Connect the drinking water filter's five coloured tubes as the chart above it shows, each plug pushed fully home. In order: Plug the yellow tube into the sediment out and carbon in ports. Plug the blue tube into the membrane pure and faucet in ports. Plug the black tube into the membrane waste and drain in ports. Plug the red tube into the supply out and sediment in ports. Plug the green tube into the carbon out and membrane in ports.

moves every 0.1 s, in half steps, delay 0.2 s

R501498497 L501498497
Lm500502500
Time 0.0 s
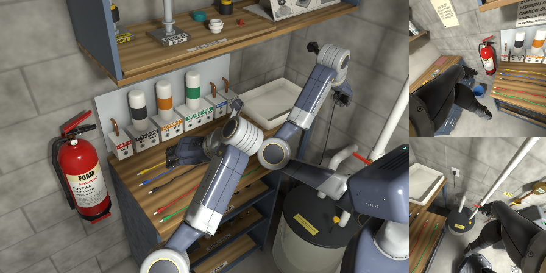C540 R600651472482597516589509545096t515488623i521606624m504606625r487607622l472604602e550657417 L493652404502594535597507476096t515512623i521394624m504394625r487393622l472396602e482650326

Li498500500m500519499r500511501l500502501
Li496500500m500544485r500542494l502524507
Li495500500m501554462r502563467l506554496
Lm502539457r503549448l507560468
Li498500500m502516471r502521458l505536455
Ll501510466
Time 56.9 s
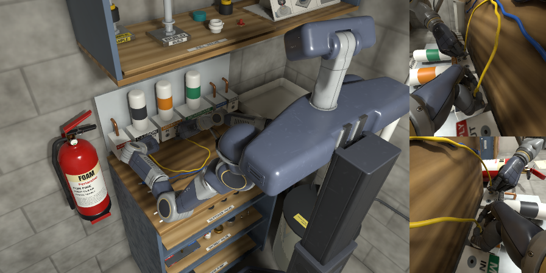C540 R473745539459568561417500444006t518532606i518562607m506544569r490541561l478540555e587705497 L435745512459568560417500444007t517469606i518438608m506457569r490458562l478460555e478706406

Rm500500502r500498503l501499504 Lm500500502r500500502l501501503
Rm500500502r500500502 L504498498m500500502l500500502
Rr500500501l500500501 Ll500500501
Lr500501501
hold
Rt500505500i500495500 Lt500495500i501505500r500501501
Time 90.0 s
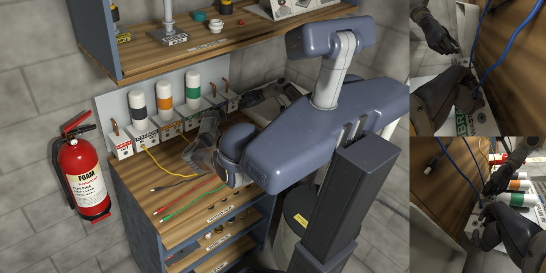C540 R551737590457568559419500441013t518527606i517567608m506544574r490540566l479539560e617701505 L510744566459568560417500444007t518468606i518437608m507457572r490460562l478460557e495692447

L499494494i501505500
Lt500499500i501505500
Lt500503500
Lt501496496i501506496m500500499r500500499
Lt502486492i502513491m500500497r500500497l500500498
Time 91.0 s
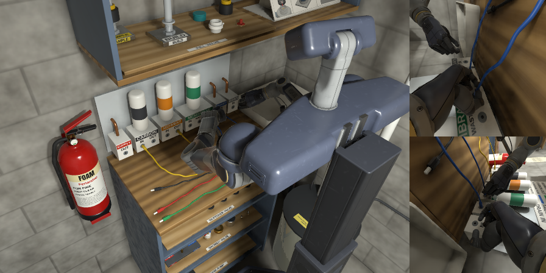C540 R551737590457568559419500441013t518527606i517567608m506544574r490540566l479539560e617701505 L510744566459568560417500444001t517466606i519443608m507457571r490460563l479461557e495692447

L488494512m500500497r500500497l500500498
L483494516m500500497l500500498
L480494519i504521485m500500497r500499497
L478494520
L478496520m500499498l500499499
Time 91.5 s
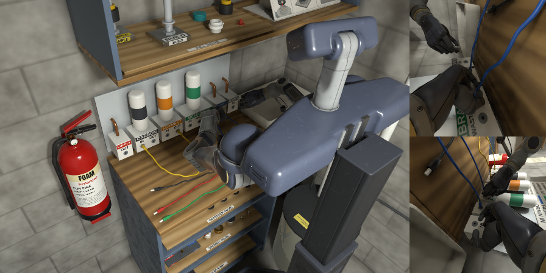C540 R551737589457568559419500441013t518527606i517567608m506544574r490540566l479539560e617701505 L510744567459569560417500444002t521467607i519444607m507457566r491460559l479460553e498689450

L482496514
Lt498477486i504519488r499499499l500499499
L486494504
L492494492
L495494489m500499499r500498499l500499499
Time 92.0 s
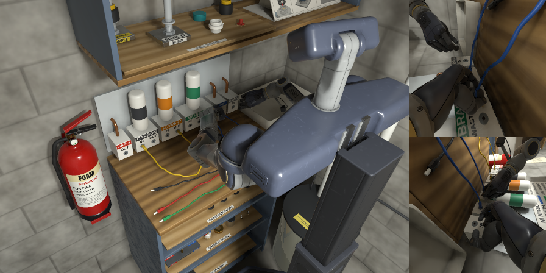C540 R551737589457568559419500441013t518527606i517567608m506544574r490540566l479539560e617701506 L509744569459569560417500444000t524465606i519445606m507456564r490458556l479459551e499689451

L497496493
Lt498478485i505521486
hold
Lt498477484i505521485
Lt499481488i504517488m500501501r500501501l500500501
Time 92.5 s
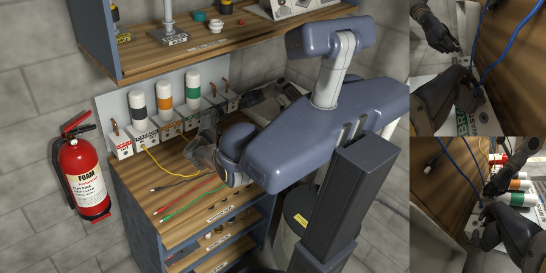C540 R551737590457568559419500441013t518527606i517567608m506544574r490540566l479539560e617701505 L509744568459568561417500444000t523464607i519444608m507455563r490457555l478458550e497690449

L496496495t497493495i501505495m500501505r500502504l501503503
R502488490499506498500 L496488485500494500500t495505500i499492499m499501510r500501506l501502505
R507476482499512498500 L496476471500488500500t495509500i499489500r500501506l501502507
R513472475500516500500 L498468460500484500500t495510500i499490500m500500506r500501503e479526466
R515474470501522502500 L488470442500476500500t498505500i499495500r500500502l500500504e489546450
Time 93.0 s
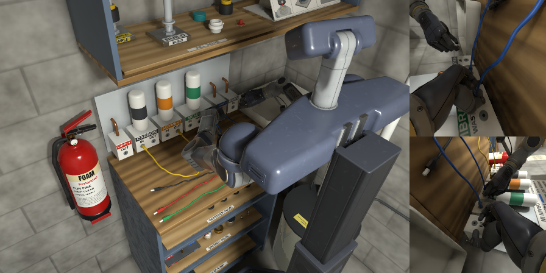C540 R552735589460569561417500445013t518527606i517567608m506544574r490540566l479539560e619703503 L508742566456568559419500441007t519468607i518437607m506456572r490458561l479461556e493691446

R516476467500528500500 L473472431500470500500r500500502
R514482468500532500500 L460478422500468500500i500501500
R513488468500530500500 L452484414500468500500r500500502
R513492468500528500500 L448488409500470500500r500501501
R513496470502526499500 L446492410501472502500r500501501
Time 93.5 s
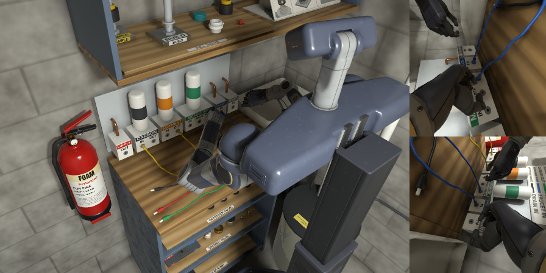C540 R557730581477569569405500468013t518527606i517567608m506544574r490540566l479539560e621713489 L500735546443568546438500422014t517473607i517433607m506456574r490459565l479461560e492706429

R511500469502524499500 L446496410499472503500
R511502471500524500500 L446498410498474501500
R511504471500524500500 L447502412498476501500
R511506471500522500500 L447506412498476501500
R510508474500522500500 L445506413498478501500
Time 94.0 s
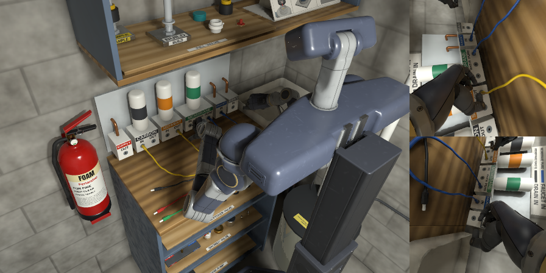C540 R561730573494568573400500492013t518527606i517567608m506544574r490540566l479539560e618719475 L485733521434568531459501409014t517473607i517433607m506456574r490460566l479461560e498717408

R510510474500524500500 L445508413498478501500
R510512472500524500500 L445510413498476501500
R510514474502524499500 L445512413498476501500
R509518476502524499500 L444514415498476501500
R509522475500524500500 L444516415498474501500
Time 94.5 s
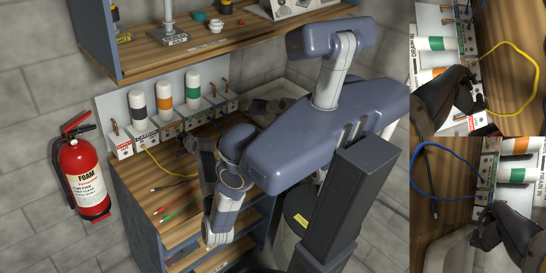C540 R564733566510568573401500514013t518527606i517567608m506544574r490540566l479539560e614722462 L469736497429568515480501402014t517473607i517433607m506456574r490460566l479461560e515722393

R509524475500526500500 L444520415498472501500
R509528476500528500500 L447524416498470501500
R509534476499532498500 L450528419501468502500
R508540477499536498500 L452532425501466502500
R505544482500536500500 L464538442500464500500
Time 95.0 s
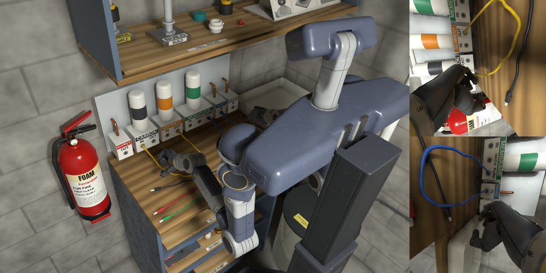C540 R568742559531568566410500543013t518527606i517567608m506544574r490540566l479539560e611722451 L452743472427568492511500401014t517473607i517433607m506456574r490460566l479461560e531722387

R503544488500534500500 L478542459500462500500
R504530494500524500500 L491528480500474500500
L497508493
hold
hold
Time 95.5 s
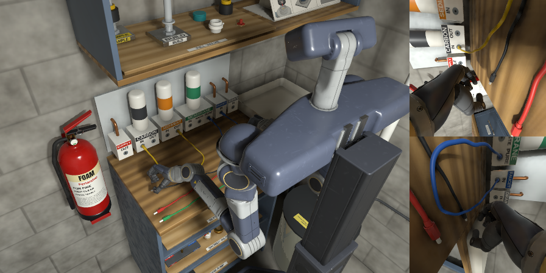C540 R569750557544568558420500560013t518527606i517567608m506544574r490540566l479539560e611722450 L447750464431568477532500405014t517473607i517433607m506456574r490460566l479461560e533721387

hold
hold
R502500499 L503502501
L503502503
hold
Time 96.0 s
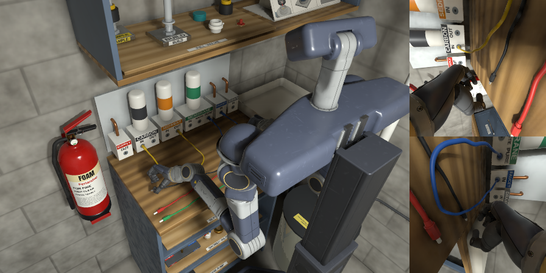C540 R569750557544568558420500560013t518527606i517567608m506544574r490540566l479539560e611722449 L448750464431568477532500405014t517473607i517433607m506456574r490460566l479461560e533721387

hold
R494512511 L492514506
R487528521502498499500 L482530514
R488540518 L488542512
R493544503 L500544504
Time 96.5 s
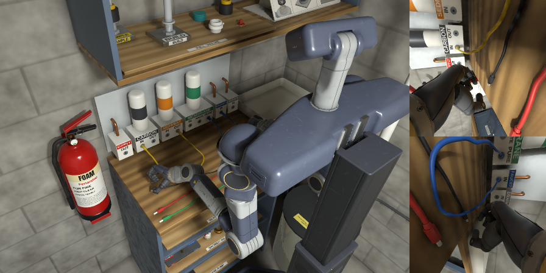C540 R567754560544568559420500560013t518527606i517567608m506544574r490540566l479539560e612722453 L445754466431568477532500405014t517473607i517433607m506456574r490460566l479461560e530722388

R491532484 L517532504500500500500
R485518471 L529516507
R484510472 L531508506
R487506480 L522506506
R493504490 L512504503
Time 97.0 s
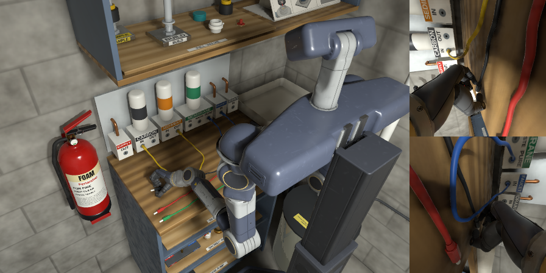C540 R564761557544568559420500560013t517527606i517567608m506544574r490540566l479539560e612722451 L450761468431568477532500405014t517473607i517433607m506456574r490460566l479461560e530722387

R498504496 Lt501500500
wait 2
R501502497t501505500i501495500 Lt501495500i500505500
R501500497
hold
Ri500495500 Li501505500
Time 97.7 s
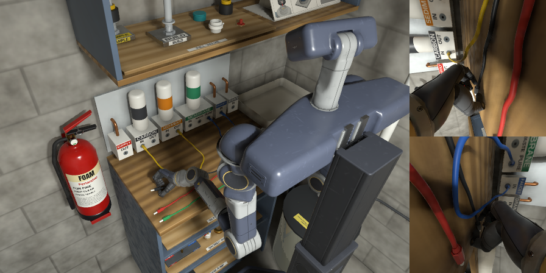C540 R563761555544568559420500560008t517530606i518564608m506544574r490540566l479539560e612722451 L451761469431568477532500405009t517470606i518436608m506456574r490460566l479461560e530722387

Ri500495500
Rt500502500i500495500 Lt501498500i501505500
Rt500503500i500495500 L500504496t501497500i501505500
Rt501500500i500499500 Li500505500
Rt501508496i502491495m500500499r500500499l500500499 Lt500498498i500503498
